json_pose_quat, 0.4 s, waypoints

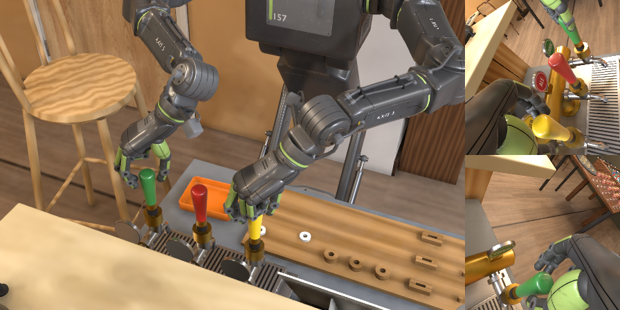R 630 -108 250, 0 0 -100, 57 -82 0, 34, tips 15 22 125, 24 72 126, 6 72 125, -10 40 66, -22 39 59. L 627 113 246, -1 0 -100, -59 81 0, 35, tips 15 -22 124, 24 -72 125, 6 -71 125, -10 -40 66, -21 -39 60. Base. Camera 1284 384 985, -69 -33 -65, -42 91 -2
{"right": {"position": [0.630, -0.108, 0.250], "rotation": [0.001, 0.954, 0.301, 0.001], "gripper": 0.034, "thumb": [0.015, 0.022, 0.125], "index": [0.024, 0.072, 0.126], "middle": [0.006, 0.072, 0.125], "ring": [-0.010, 0.040, 0.066], "little": [-0.022, 0.039, 0.059]}, "left": {"position": [0.627, 0.113, 0.246], "rotation": [0.006, 0.312, -0.950, 0.000], "gripper": 0.035, "thumb": [0.015, -0.022, 0.124], "index": [0.024, -0.072, 0.125], "middle": [0.006, -0.071, 0.125], "ring": [-0.010, -0.040, 0.066], "little": [-0.021, -0.039, 0.060]}, "base": [0.000, 0.000, 0.000]}

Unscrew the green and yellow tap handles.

{"right": {"position": [0.629, -0.106, 0.249], "rotation": [0.001, 0.977, 0.214, -0.001], "gripper": 0.010, "thumb": [0.015, 0.028, 0.125], "index": [0.024, 0.064, 0.125], "middle": [0.006, 0.065, 0.125], "ring": [-0.010, 0.040, 0.065]}, "left": {"position": [0.627, 0.112, 0.246], "rotation": [0.006, 0.219, -0.976, 0.004], "gripper": 0.028, "thumb": [0.014, -0.023, 0.124], "index": [0.024, -0.067, 0.125], "middle": [0.006, -0.064, 0.125], "ring": [-0.010, -0.040, 0.065]}}
